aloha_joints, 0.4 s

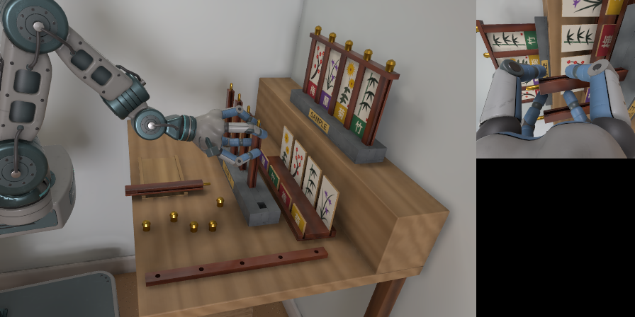R joints 79 -91 10 137 21 -42 -115, 612 -148 183, 98 -6 -21, -10 74 -67, 50, tips 0 -35 157, 35 0 157, 0 35 157, -35 0 157. Torso joints 491. Base. Camera 250 -878 595, 35 79 -50, 93 -36 9
[1.379, -1.596, 0.174, 2.382, 0.369, -0.728, -2.013, 0.31, 0.000, -0.035, 0.157, 0.035, 0.000, 0.157, 0.000, 0.035, 0.157, -0.035, 0.000, 0.157, 0.491, 0.000, 0.000, 0.000]

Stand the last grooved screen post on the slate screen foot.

[1.492, -1.728, 0.131, 2.386, 0.369, -0.653, -2.022, 0.31, 0.000, -0.035, 0.157, 0.035, 0.000, 0.157, 0.000, 0.034, 0.158, -0.035, 0.000, 0.157, 0.491, 0.000, 0.000, -0.001]
